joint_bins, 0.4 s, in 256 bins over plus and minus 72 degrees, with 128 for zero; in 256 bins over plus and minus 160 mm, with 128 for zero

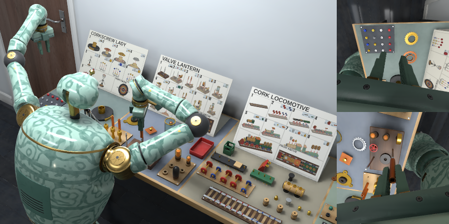R joints 133 41 -82 127 -100 121 -66, 380 -141 204, 0 0 -100, -91 -42 0, 12. L joints 151 57 -116 48 163 -154 -54, 516 579 284, -1 0 -100, 97 -26 -1, 28. Torso joints 169. Base. Camera -682 -953 1299, 67 43 -60, 55 -84 2

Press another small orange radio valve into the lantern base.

125 128 127 130 126 125 131 0 128 128 128 128 128 128 128 64 128 128 128 128
